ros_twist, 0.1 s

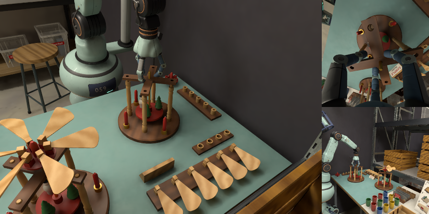R 394 61 1014, -5 1 -100, 100 7 -5, 46, tips 0 -30 146, 27 15 147, -28 16 147. Base. Camera 1016 -296 1432, -65 44 -62, 54 84 4

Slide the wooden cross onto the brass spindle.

twist: {linear: {x: -0.002, y: -0.001, z: -0.026}, angular: {x: 0.00, y: 0.00, z: 0.00}}
gripper: {position: 0.031}
thumb: {thumb_x: 0.000, thumb_y: 0.000, thumb_z: 0.000}
index: {index_x: 0.000, index_y: 0.000, index_z: 0.000}
middle: {middle_x: 0.000, middle_y: 0.000, middle_z: 0.000}
cmd_vel: {linear: {x: 0.000, y: 0.000}, angular: {z: 0.00}}
